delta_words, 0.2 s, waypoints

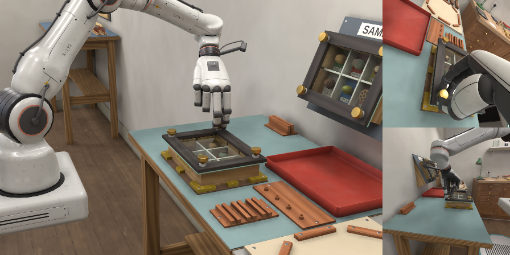R 88 459 1368, 1 100 0, 8 0 -100, 16, tips 22 50 176, 34 87 177, 9 86 177, -14 58 84, -30 58 76. Base. Camera 555, 0 33 94, 100 -1 0

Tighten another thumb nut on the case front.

R right 1 down 1 away 1 cw 26 tipleft 1 close 14t501517494i497492497m500491496r499501497l500501498 B500500500
